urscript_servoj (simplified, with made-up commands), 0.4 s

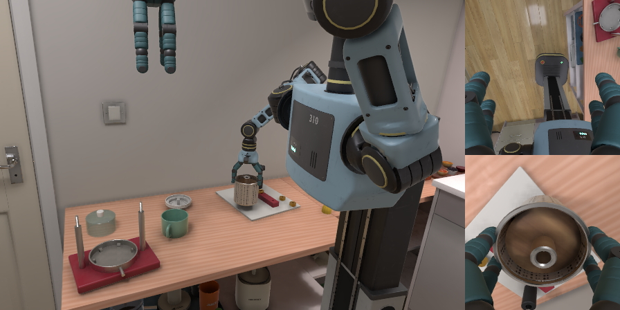R joints 67 136 -117 111 92 -44 -7, 70 -578 940, 0 0 -100, 92 -40 0, 93, tips 19 -55 132, 19 55 132, -19 55 132, -19 -55 132. L joints 153 10 -133 56 -27 109 -58, 456 121 1457, 0 0 -100, 0 -100 0, 112, tips 19 66 131, 19 -66 131, -19 -66 131, -19 66 131. Torso joints 833. Base. Camera 472 667 1490, -25 -91 -32, -97 24 5
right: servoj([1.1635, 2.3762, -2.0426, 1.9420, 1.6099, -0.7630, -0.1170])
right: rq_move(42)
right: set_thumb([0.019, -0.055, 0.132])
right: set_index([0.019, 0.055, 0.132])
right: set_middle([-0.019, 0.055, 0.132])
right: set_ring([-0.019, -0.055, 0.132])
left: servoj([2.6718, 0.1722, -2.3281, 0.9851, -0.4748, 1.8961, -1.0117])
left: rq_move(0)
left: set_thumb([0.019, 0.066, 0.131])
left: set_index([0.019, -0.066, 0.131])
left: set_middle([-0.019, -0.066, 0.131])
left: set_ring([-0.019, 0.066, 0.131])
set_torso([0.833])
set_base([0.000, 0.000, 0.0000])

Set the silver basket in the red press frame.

right: servoj([1.1094, 2.3309, -1.7435, 2.1501, 1.5694, -0.9730, 0.0734])
right: rq_move(75)
right: set_thumb([0.019, -0.028, 0.132])
right: set_index([0.020, 0.013, 0.130])
right: set_middle([-0.019, 0.013, 0.130])
right: set_ring([-0.018, -0.012, 0.130])
left: servoj([2.6721, 0.1728, -2.3281, 0.9898, -0.4745, 1.8922, -1.0096])
set_torso([0.834])
